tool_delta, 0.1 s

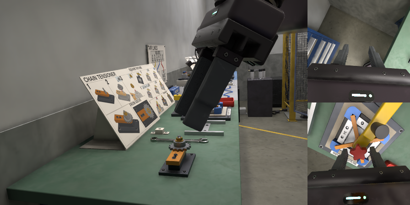R 249 197 1252, 0 100 0, -36 0 93, 52. L 37 66 280, -50 87 -3, -7 0 100, 48. Base. Camera 319, -1 18 98, 100 8 0

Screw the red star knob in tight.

R501500500500500463478 L500500500 B500500500
